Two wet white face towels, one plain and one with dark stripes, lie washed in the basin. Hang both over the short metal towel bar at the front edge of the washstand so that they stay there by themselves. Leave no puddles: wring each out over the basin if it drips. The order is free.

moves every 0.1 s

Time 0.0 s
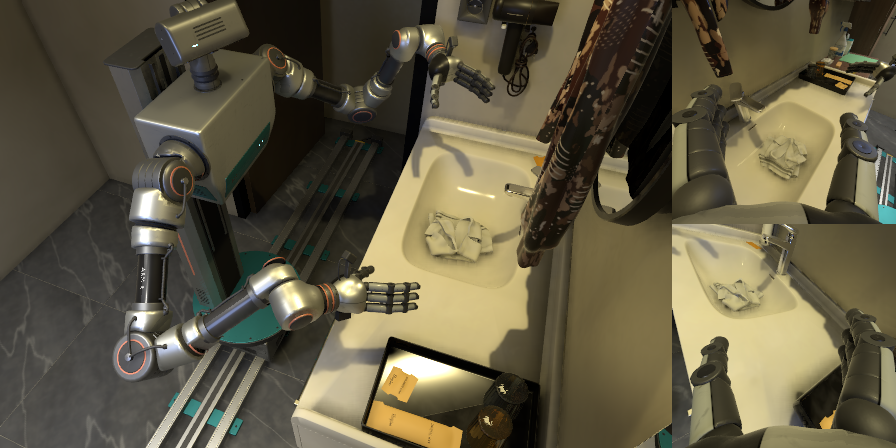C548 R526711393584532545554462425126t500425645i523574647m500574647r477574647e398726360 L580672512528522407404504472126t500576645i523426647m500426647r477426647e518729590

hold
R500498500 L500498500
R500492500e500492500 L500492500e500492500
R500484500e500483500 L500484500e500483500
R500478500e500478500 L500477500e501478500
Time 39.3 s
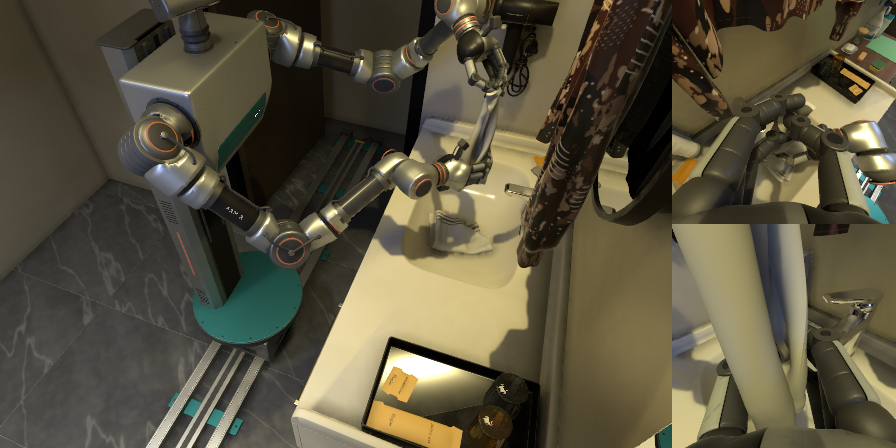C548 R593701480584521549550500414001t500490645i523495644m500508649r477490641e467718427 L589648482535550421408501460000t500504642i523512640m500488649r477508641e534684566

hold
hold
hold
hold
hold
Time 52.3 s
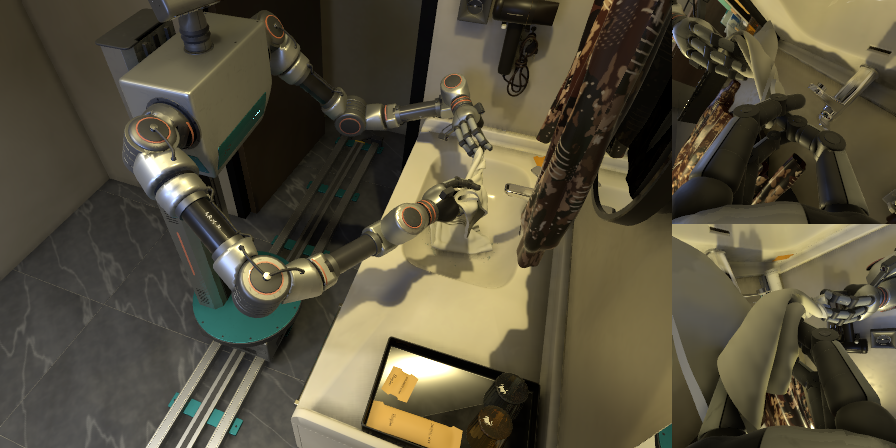C548 R579701454577517561445468578000t500496643i523494644m500512650r477489641e460690376 L594701492517521404584549525000t500499640i523512639m500486651r477510640e509721564

R499500501539509531500t500520488i500494496m500475489r500499500 L499499501509511450500e500500502
R499500500540509531500t500501501i500512505m500493498r500518508 L499500500509511450500
R500500499539509532500t500459510i500549510m500530503r500553513 L500500499509511450500
R500499500539509531500t500437506i500565507m500549500r500575507 L500500500509511450500
R500500501539509531500t500436500i500562499m500557494r500569497 L500500501509510450500e500500502
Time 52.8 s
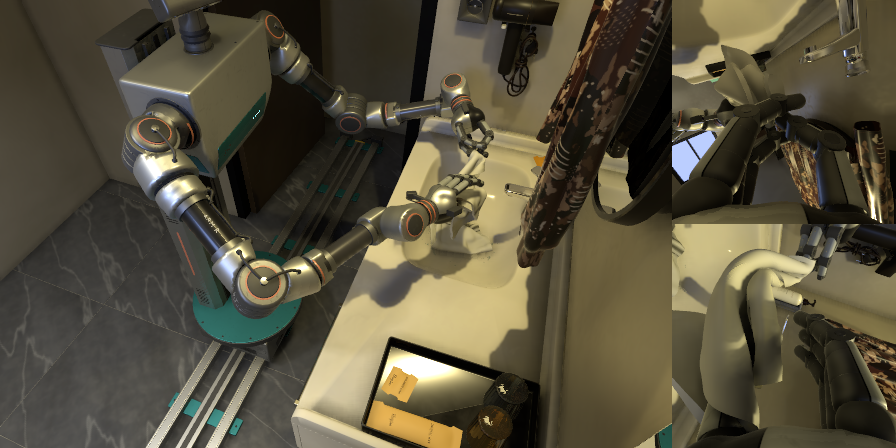C548 R579701454577517561491408537026t500481650i523519652m500525653r477519653e459694378 L594701492516521404593464508000t500499640i523512639m500486651r477510640e510721567

R500499501539509531500t500444487i500536495m500539493r500541493 L500500500509510450500
R500499500538509531500t500457481i500523493r500519494 L500500499509511450500
R500500500538509531500t500469482i500511496 L500500500509511450500
R500500500539509531500t500482488m500502499 L500500501509511450500e500500501
R500500500539509531500t500494495 L500500501509511450500
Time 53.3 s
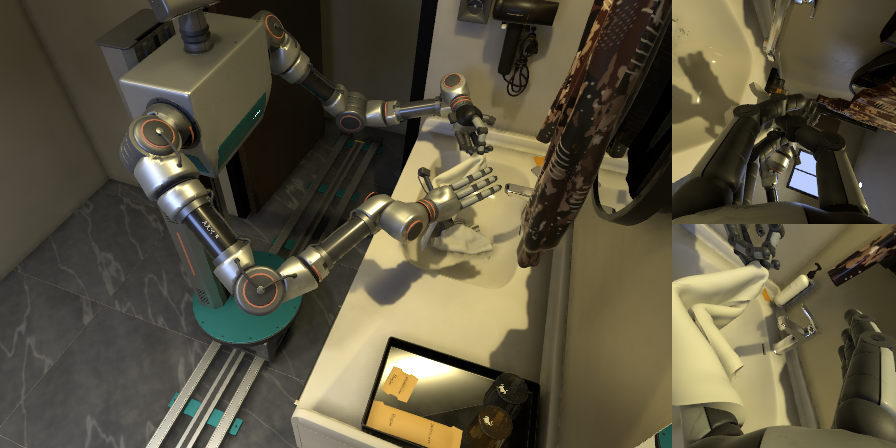C548 R579701455577517561551426456126t500407635i523573647m500574647r477574647e457705384 L594701492517521404513403481000t500498640i523512639m500486651r477510640e510721568

R500500500539509531500t500502501 L500500500509511450500
R500500500539509531500t500507505i500501500 L500500500509510450500
R500500500535509529500t500510507 L500500500509510450500e499501500
R500499500515506522500t500511507 L500500500509511450500
R500498500494501514500t500511507 L499500500509511450500
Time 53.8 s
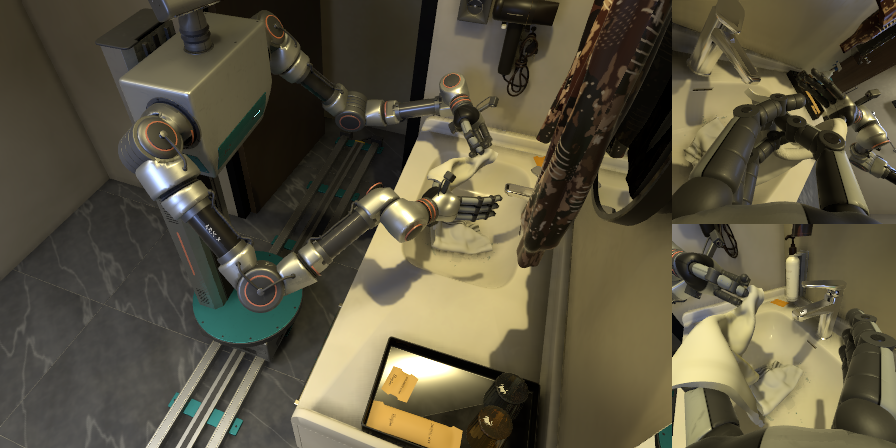C548 R579701455576522560562498422126t500414639i523574647m500574647r477574646e456714394 L594701492518521404425440473000t500498639i523512639m500486651r477510640e510721569

R500497500486499511500t500510506 L500500500509511450500
R500498500484499510500t500509505 L500500500509510454500e500500500
R499497500484498509500t500508504 L500496500506506471500
R497496499484497508500 L499491499503502490500
R492495496485497506500 L499486499502500499500
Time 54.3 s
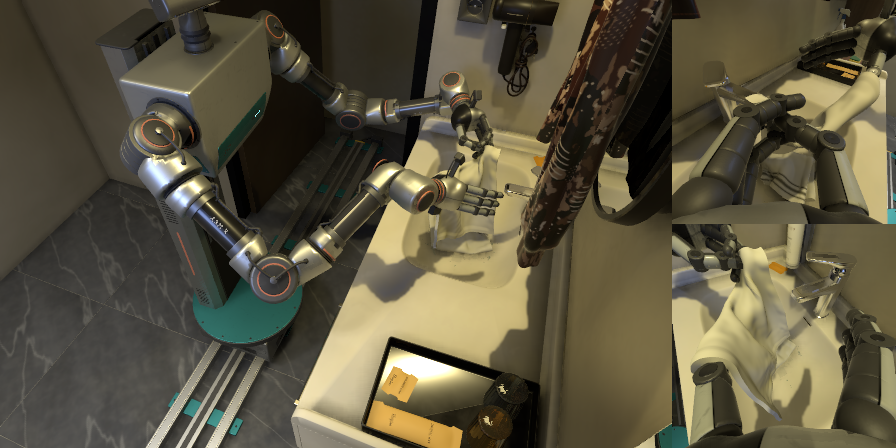C548 R578701454568551552566487426126t500427646i523574647m500574647r477574646e465702392 L594699492518522404402500481000t500498639i523512639m500486651r477510640e510720570

R488494494485496503500 L498482499502499501500
R483492491485494500500 L498477498503499501500
R478490489486492497500t500499500 L498472498503499501500
R475489487486491495500t500497499 L497467497504498501500
R473490486486490494500 L497462497505498501500e516481500
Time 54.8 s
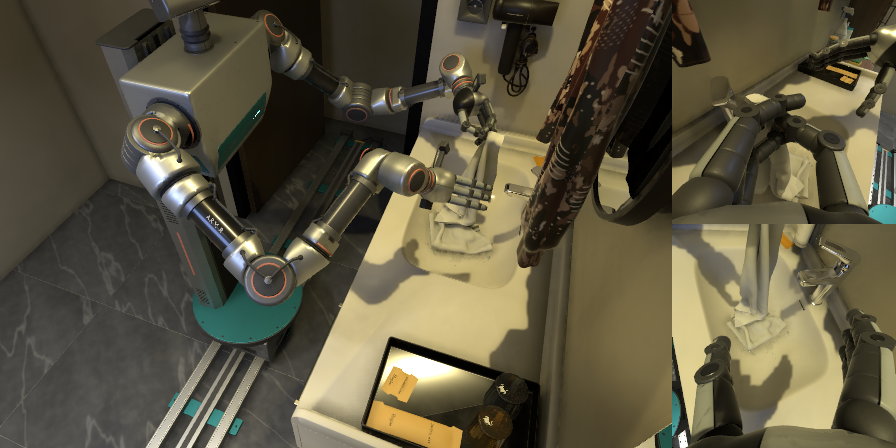C548 R568696449565563543573466440126t500426646i523574647m500574647r477574646e463695383 L593686491520528406402500479000t500498639i523512639m500486651r477510640e516714573

R475490488487490492500t500498499 L497457497505499501500
R479492491488490491500 L496454496505498501500
R483494493488490491500t500499499 L496453496506498501500
R485495495488490490500 L497453496506498502500e522465495
R487496496488490490500 L497456496505498502500e519467493
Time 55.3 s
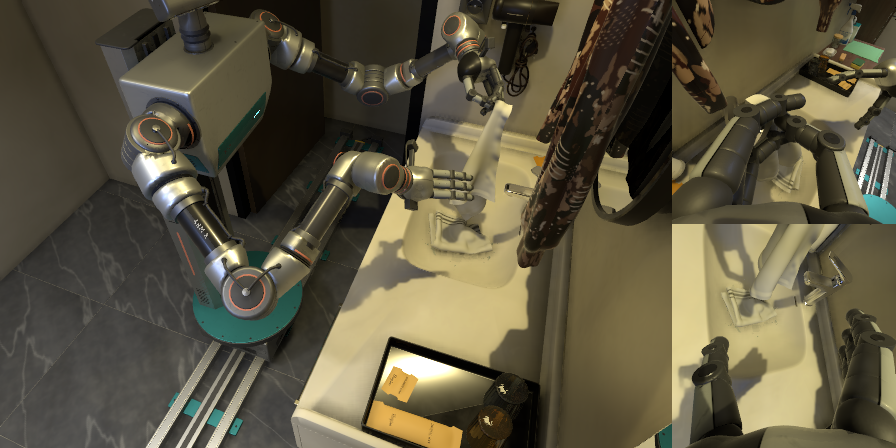C548 R557692444568562540573442465126t500425645i523574647m500574647r477574646e455692373 L591661489523538411403500475000t500498639i523512639m500486651r477510640e528697571

R488497497488491489500 L497460496504498501500e516469494
R489498498489491489500 L498465498504499500500e514470495
R490499499489491489500 L498470499504499501500e511473495
R492498499489491489500 L498476498503499501500
R492498499489491489500 L498480498502499500500
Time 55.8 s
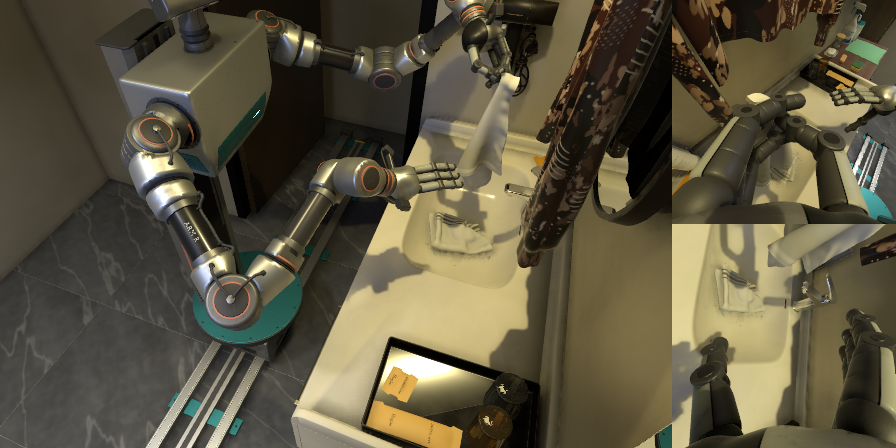C548 R551690443574555539562422493126t500424645i523574647m500574647r477574646e449691368 L590643488525545414404500472000t500498639i523512639m500486651r477510640e535682568

R491500499489491489500 L499485499502499500500
R491499500489490489500 L499489499
R492498499489491488500 L499494499
R492498499490492489500 L500498500
R495500499494495494500
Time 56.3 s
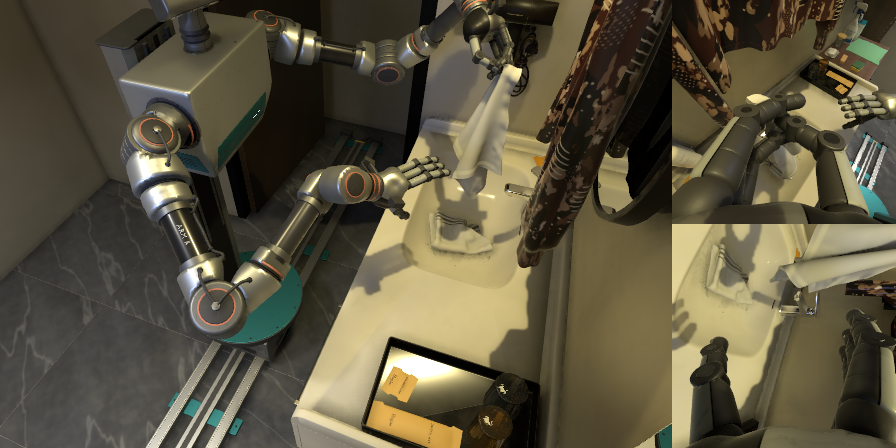C548 R547690442578548541545412518126t500424645i523574647m500574647r477574646e442691364 L589638487525547415404500472000t500498639i523512639m500486651r477510640e536677568

hold
hold
hold
hold
hold
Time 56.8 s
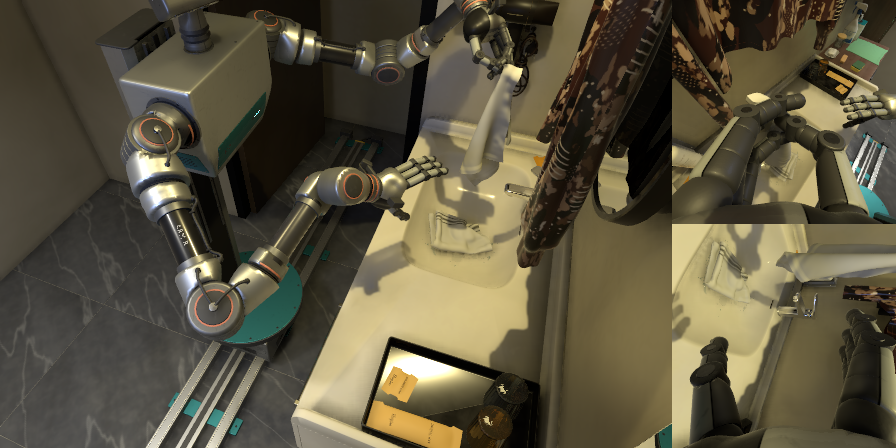C548 R546690442578547541542412522126t500424645i523574647m500574647r477574646e441691363 L590638487525547415404500472000t500498639i523512639m500486651r477510640e536677568

hold
hold
hold
hold
hold
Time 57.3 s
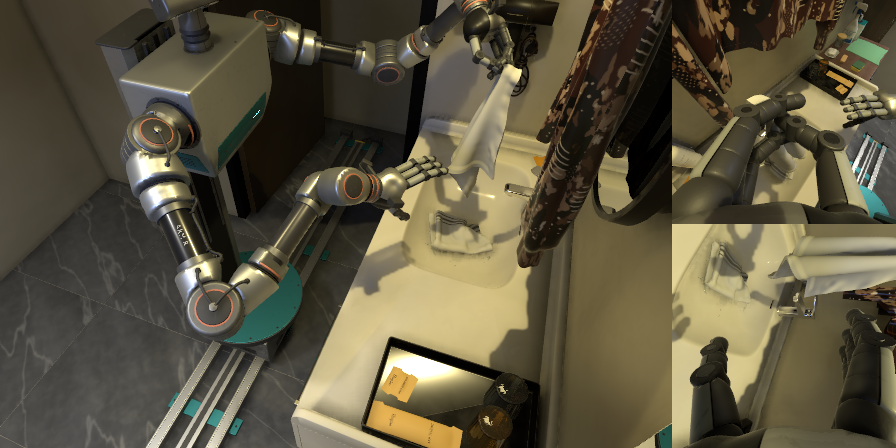C548 R546690442578547541542412522126t500424645i523574647m500574647r477574646e441691363 L589638487525547415404500472000t500498639i523512639m500486651r477510640e536677568

hold
hold
hold
hold
hold
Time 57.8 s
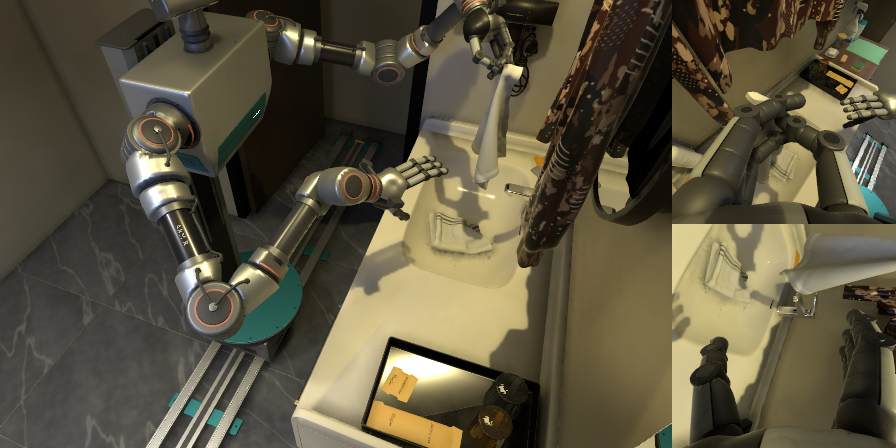C548 R546690442578547541542412522126t500424645i523574647m500574647r477574646e441691363 L590638487525547415404500472000t500498639i523512639m500486651r477510640e536677568

hold
hold
hold
hold
hold
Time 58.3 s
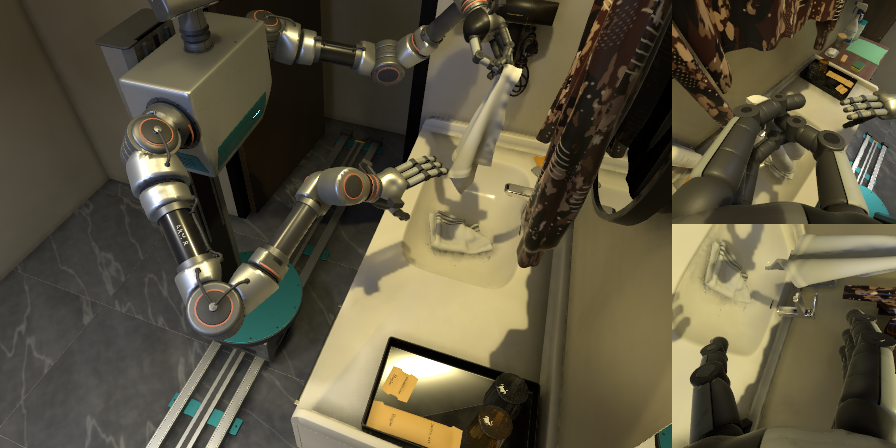C548 R546690442578547541542412522126t500424645i523574647m500574647r477574646e441691363 L589638487525547415404500472000t500498639i523512639m500486651r477510640e536677568

hold
hold
hold
hold
hold
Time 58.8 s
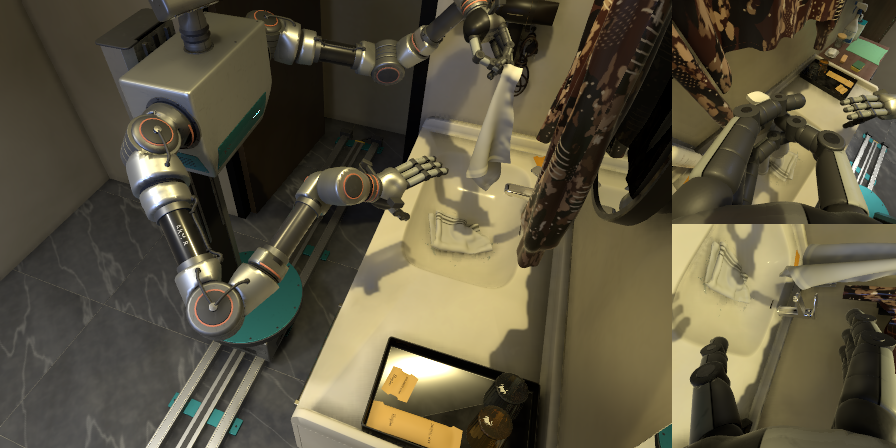C548 R546690442578547541542412522126t500424645i523574647m500574647r477574646e441691363 L590638487525547415404500472000t500498639i523512639m500486651r477510640e536677568

hold
hold
hold
hold
hold
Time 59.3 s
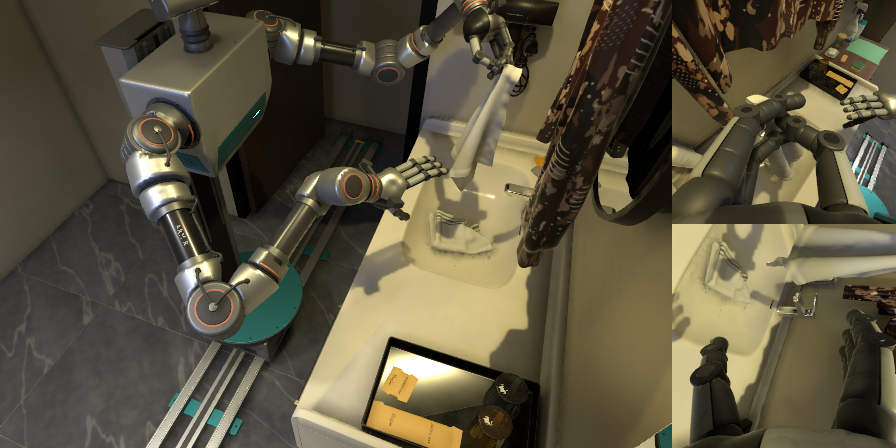C548 R546690442578547541542412522126t500424645i523574647m500574647r477574646e441691363 L589638487525547415404500472000t500498639i523512639m500486651r477510640e536677568

hold
hold
hold
hold
hold
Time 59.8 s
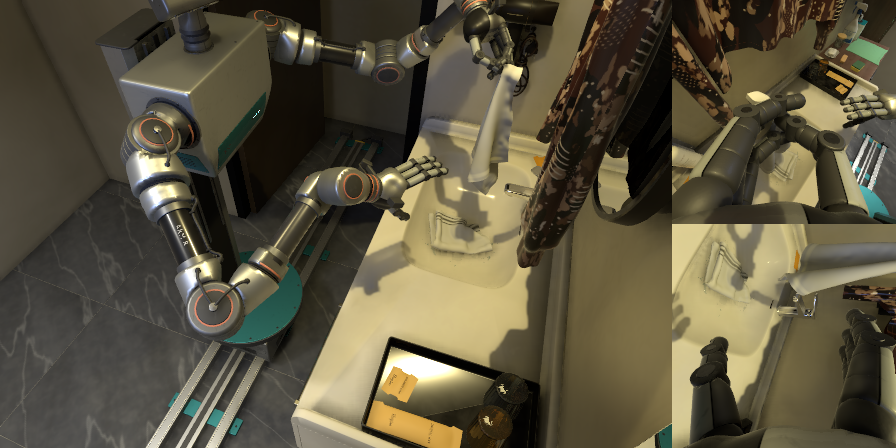C548 R546690442578547541542412522126t500424645i523574647m500574647r477574646e441691363 L590638487525547415404500472000t500498639i523512639m500486651r477510640e536677568

hold
hold
hold
hold
hold
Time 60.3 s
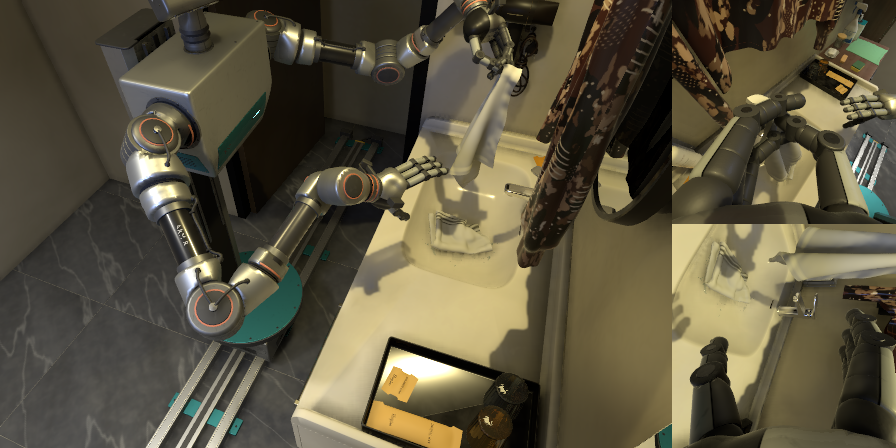C548 R546690442578547541542412522126t500424645i523574647m500574647r477574646e441691363 L589638487525547415404500472000t500498639i523512639m500486651r477510640e536677568

hold
hold
hold
hold
hold
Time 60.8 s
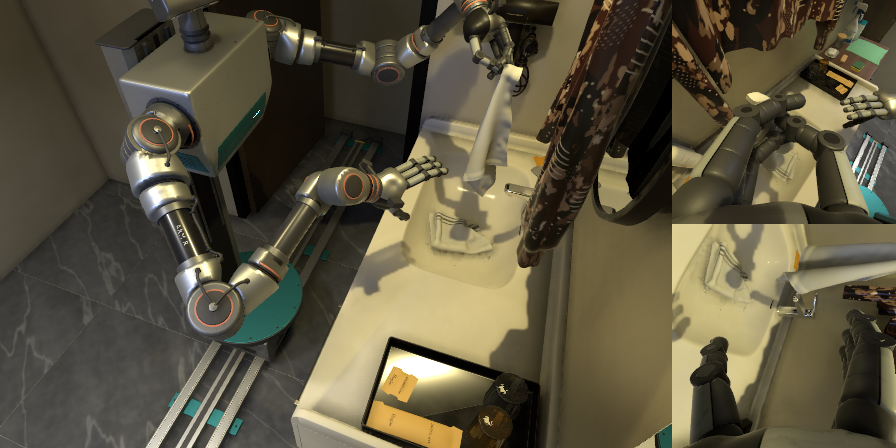C548 R546690442578547541542412522126t500424645i523574647m500574647r477574646e441691363 L590638487525547415404500472000t500498639i523512639m500486651r477510640e536677568

hold
hold
hold
hold
hold
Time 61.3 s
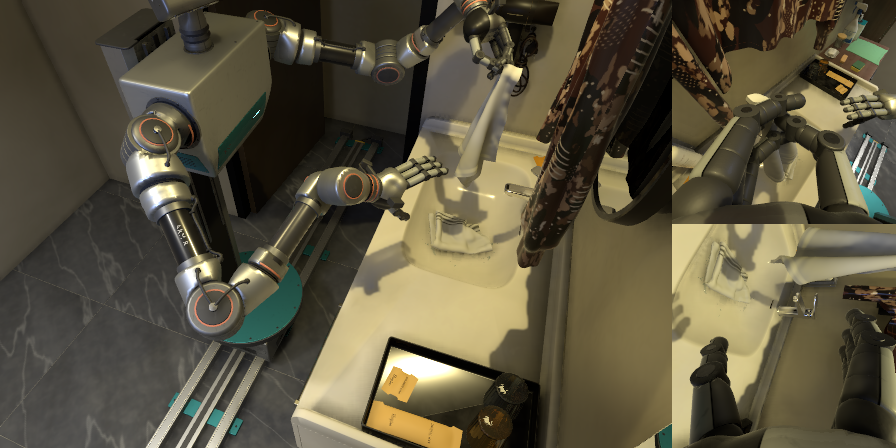C548 R546690442578547541542412522126t500424645i523574647m500574647r477574646e441691363 L589638487525547415404500472000t500498639i523512639m500486651r477510640e536677568

hold
hold
hold
hold
hold
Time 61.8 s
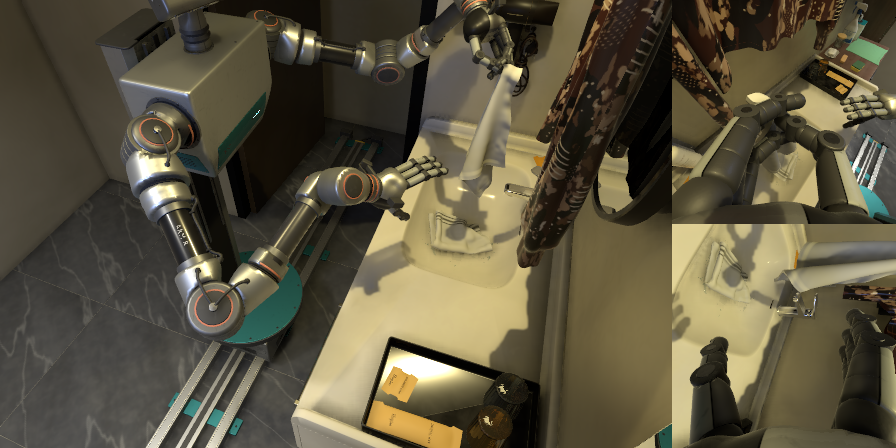C548 R546690442578547541542412522126t500424645i523574647m500574647r477574646e441691363 L589638487525547415404500472000t500498639i523512639m500486651r477510640e536677568

hold
hold
hold
hold
hold
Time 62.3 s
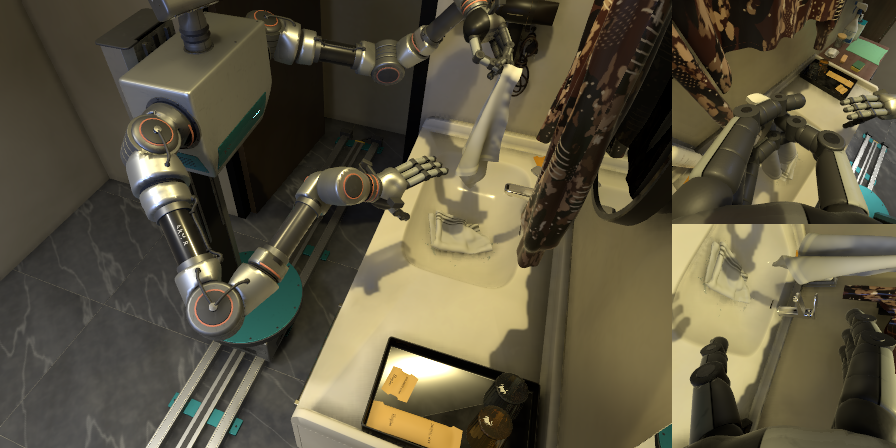C548 R546690442578547541542412522126t500424645i523574647m500574647r477574646e441691363 L589638487525547415404500472000t500498639i523512639m500486651r477510640e536677568

hold
hold
hold
hold
hold
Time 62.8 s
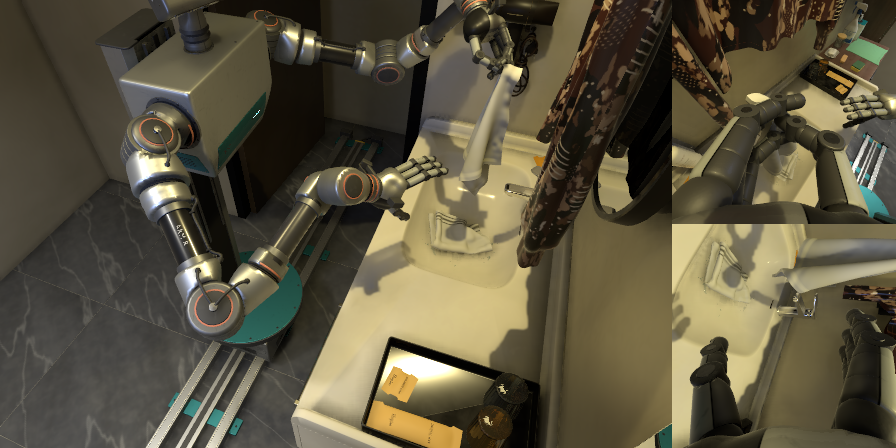C548 R546690442578547541542412522126t500424645i523574647m500574647r477574646e441691363 L589638487525547415404500472000t500498639i523512639m500486651r477510640e536677568

hold
hold
hold
hold
hold
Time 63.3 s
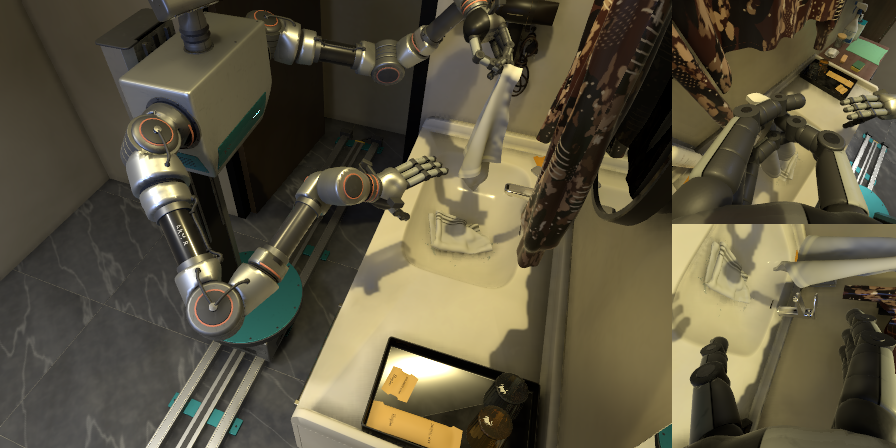C548 R546690442578547541542412522126t500424645i523574647m500574647r477574646e441691363 L589638487525547415404500472000t500498639i523512639m500486651r477510640e536677568

hold
hold
hold
hold
hold
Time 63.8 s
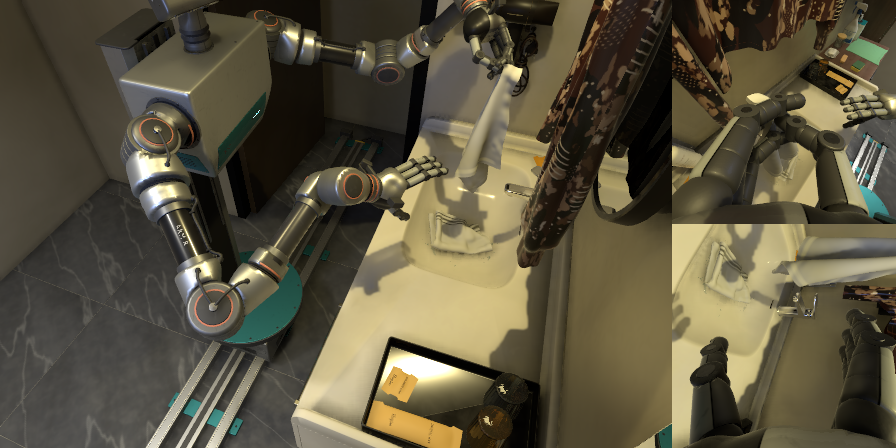C548 R546690442578547541542412522126t500424645i523574647m500574647r477574646e441691363 L589638487525547415404500472000t500498639i523512639m500486651r477510640e536677568

hold
hold
hold
hold
hold
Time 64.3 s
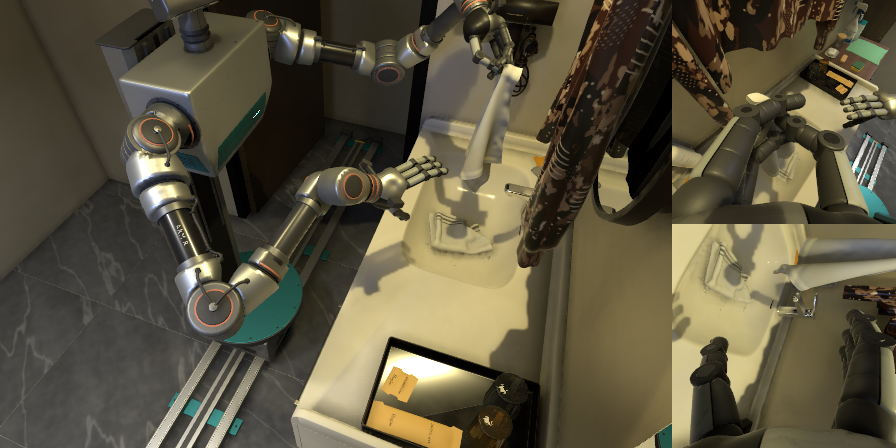C548 R546690442578547541542412522126t500424645i523574647m500574647r477574646e441691363 L589638487525547415404500472000t500498639i523512639m500486651r477510640e536677568

hold
hold
hold
hold
hold
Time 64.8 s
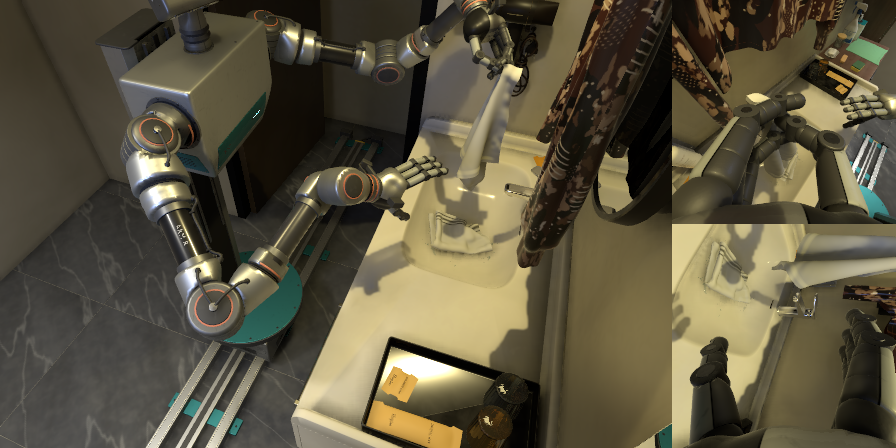C548 R546690442578547541542412522126t500424645i523574647m500574647r477574646e441691363 L589638487525547415404500472000t500498639i523512639m500486651r477510640e536677568

hold
hold
hold
hold
hold
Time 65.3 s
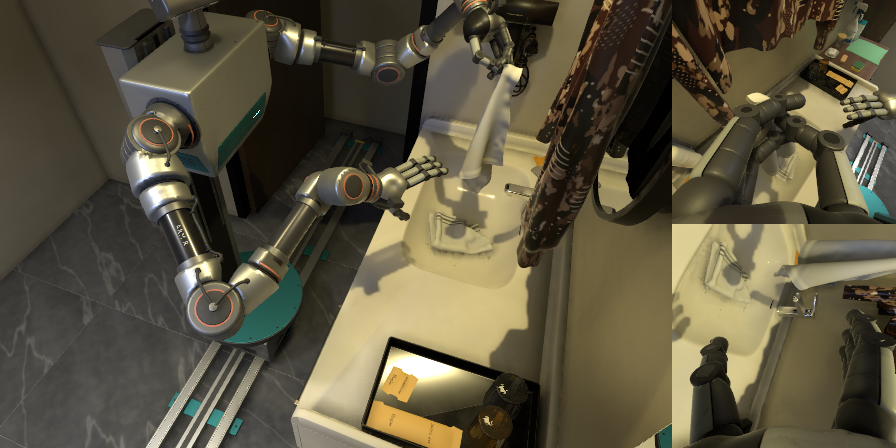C548 R546690442578547541542412522126t500424645i523574647m500574647r477574646e441691363 L589638487525547415404500472000t500498639i523512639m500486651r477510640e536677568

hold
hold
hold
hold
hold
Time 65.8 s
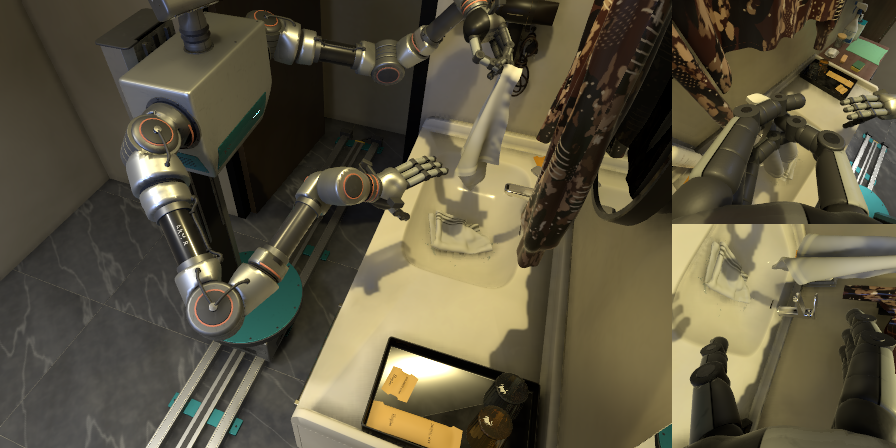C548 R546690442578547541542412522126t500424645i523574647m500574647r477574646e441691363 L589638487525547415404500472000t500498639i523512639m500486651r477510640e536677568

hold
hold
hold
hold
hold
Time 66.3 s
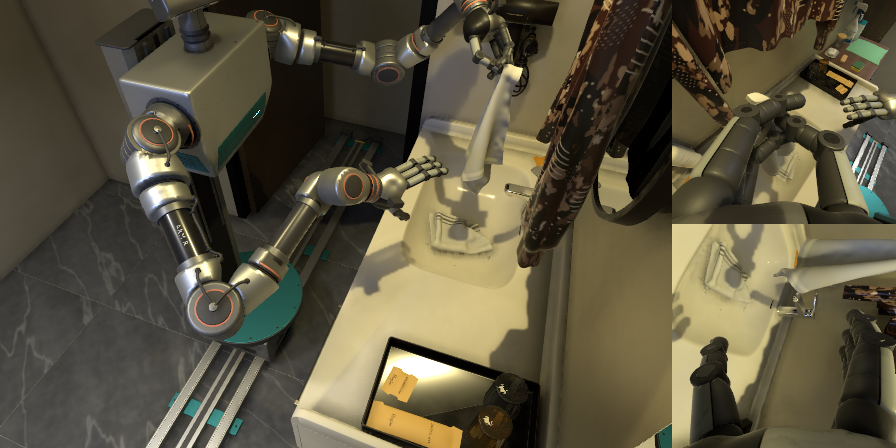C548 R546690442578547541542412522126t500424645i523574647m500574647r477574646e441691363 L589638487525547415404500472000t500498639i523512639m500486651r477510640e536677568

hold
hold
hold
hold
hold
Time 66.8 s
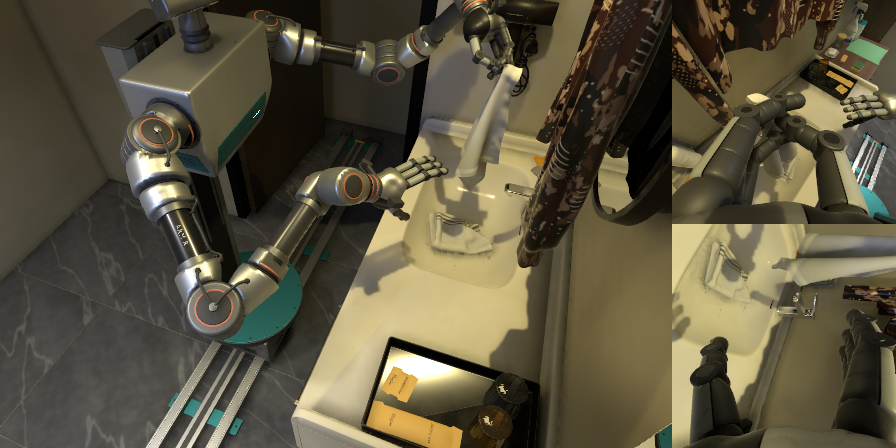C548 R546690442578547541542412522126t500424645i523574647m500574647r477574646e441691363 L589638487525547415404500472000t500498639i523512639m500486651r477510640e536677568

hold
hold
hold
hold
hold
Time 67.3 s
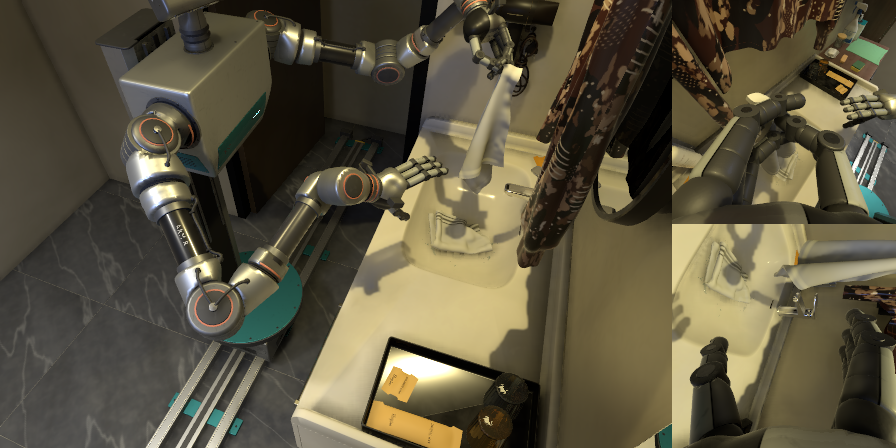C548 R546690442578547541542412522126t500424645i523574647m500574647r477574646e441691363 L589638487525547415404500472000t500498639i523512639m500486651r477510640e536677568

hold
hold
hold
hold
hold
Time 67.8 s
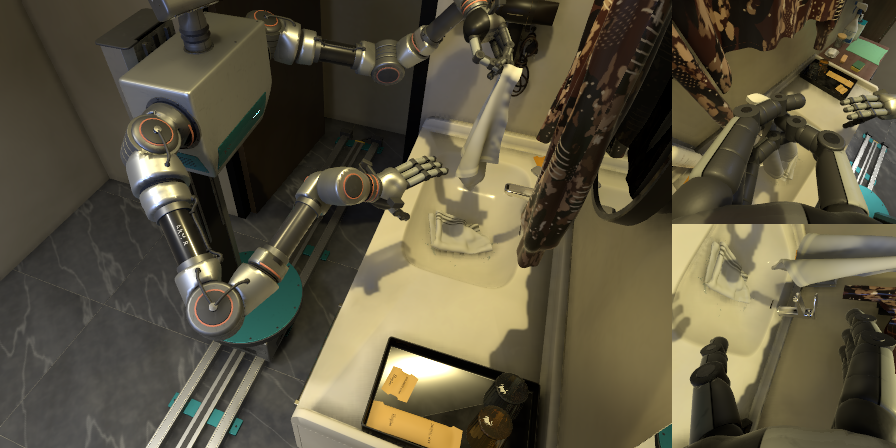C548 R546690442578547541542412522126t500424645i523574647m500574647r477574646e441691363 L589638487525547415404500472000t500498639i523512639m500486651r477510640e536677568

hold
hold
hold
hold
hold
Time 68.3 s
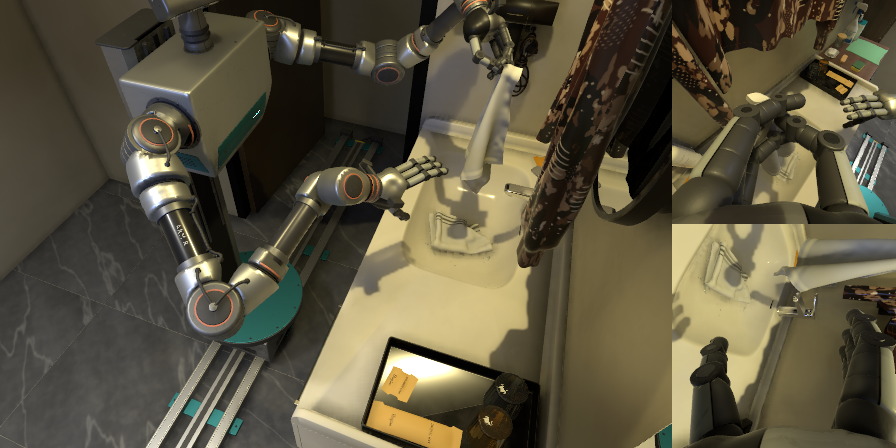C548 R546690442578547541542412522126t500424645i523574647m500574647r477574646e441691363 L589638487525547415404500472000t500498639i523512639m500486651r477510640e536677568

hold
hold
hold
hold
hold
